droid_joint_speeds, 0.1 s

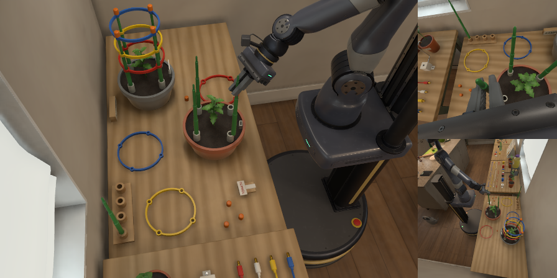R joints 19 -2 129 60 27 96, 405 -21 392, 67 20 -72, 28 -96 0, 8. Torso joints 582. Base. Camera 598 684 1213, -9 -55 -83, -98 17 -1

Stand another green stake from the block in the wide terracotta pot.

[0.26, 0.25, -0.05, 0.36, 0.09, -0.60, 1.00, 0.000, 0.000, 0.000, 0.00]
